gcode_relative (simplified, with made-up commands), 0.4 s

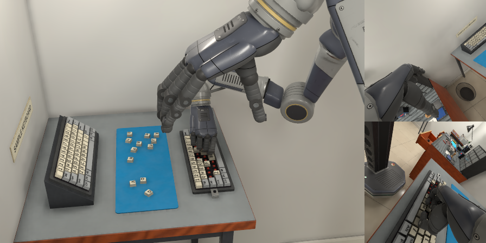R 415 -297 15, 2 -8 -100, -14 99 -8, 10, tips 18 28 107, 18 64 106, 6 43 74, -10 40 66, -22 39 59. L 453 275 475, 0 0 -100, -100 0 0, 96, tips 15 12 123, 21 -106 124, 4 -106 125, -12 -107 122, -28 -104 102. Base. Camera 498 743 750, -1 -85 -52, -100 1 0

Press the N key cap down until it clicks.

T1 G91 G1 X1.2 Y0.3 Z11.1 A1.3 B0.4 C0.0 S10.6
T1 M100 (index) 0.0 1.6 0.8
T2 G91 G1 X0.5 Y0.0 Z-0.2
